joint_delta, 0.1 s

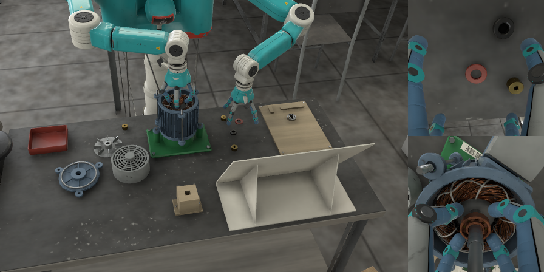R joints 86 17 -74 76 86 -88 -2, 460 17 194, 0 1 -100, 23 97 1, 43, tips 0 -28 123, 28 0 123, 0 28 123, -28 0 123. L joints 50 58 -70 110 -113 76 13, 391 267 44, 0 -1 -100, 64 -77 1, 126, tips 0 71 124, 74 0 123, 0 -69 124, -70 0 126. Torso joints 469. Base. Camera 1606 -150 1118, -71 16 -69, 19 98 4

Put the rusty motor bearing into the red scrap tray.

R500500500501499500501499t500501500i503500501m500501501r500500500 Lt500501499i498500501m500496499r497500498
